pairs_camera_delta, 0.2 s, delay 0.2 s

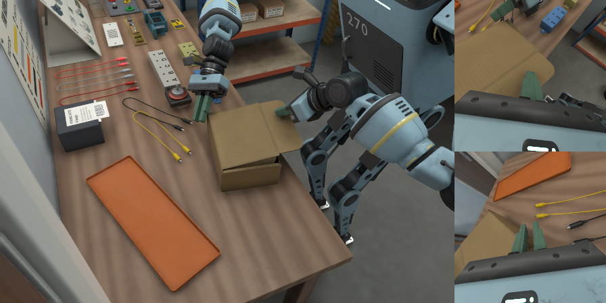R -77 -95 976, -24 96 -15, -80 -11 60, 12. L 143 -107 934, -57 14 81, 63 -55 54, 0. Base. Camera 729, 2 -68 -73

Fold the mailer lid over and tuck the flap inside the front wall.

R: position x=+0 y=+0 z=+0 | L: position x=+0 y=+0 z=+0 grip=+1 | base forward=+0 left=+0 turn_left=+0.0
